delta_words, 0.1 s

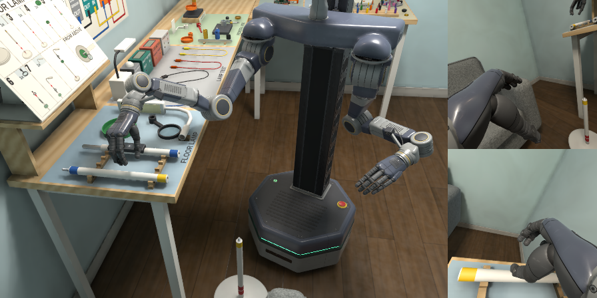R -314 678 879, 11 92 -39, -48 -29 -83, 45, tips 15 17 124, 24 77 125, 6 77 125, -10 40 66, -21 39 59. L 432 871 935, -63 77 -7, 54 50 68, 96, tips 15 12 123, 21 -106 124, 4 -106 125, -13 -107 122, -28 -104 102. Base. Camera 1604, -3 60 80, 100 5 0

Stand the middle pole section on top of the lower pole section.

R left 34 down 2 away 14 tipnear 1 ccw 9 tipleft 1 open 1t501499500i500500500m500500500r500499500l500500500 L tipaway 0 B500500500
